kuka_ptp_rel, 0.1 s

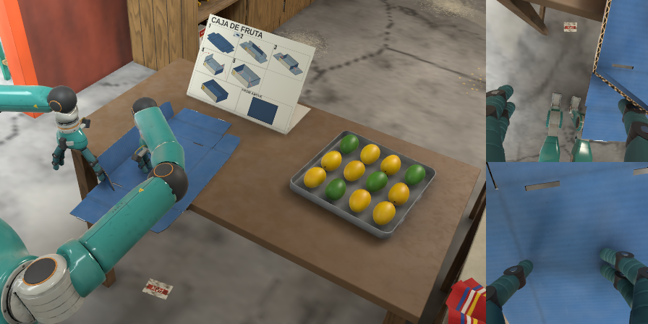R joints 127 38 -83 66 93 -88 -36, 639 -46 823, 11 -5 -99, -2 100 -5, 83, tips 0 -51 145, 12 48 147, -12 50 147. L joints 113 62 -60 109 -82 99 -7, 486 122 859, 0 -4 -100, 17 -99 4, 126, tips 0 74 146, 12 -74 147, -12 -74 147. Torso joints 310. Base. Camera -225 -820 1839, 66 38 -64, 53 -85 5

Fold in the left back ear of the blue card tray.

R: GRIP(92.7)
R: SET_index({index_x 0.0, index_y 1.3, index_z -0.5})
L: PTP_REL {A1 1.17, A2 -1.63, A3 -1.11, A4 -5.05, A5 -0.75, A6 0.51, A7 -3.31}
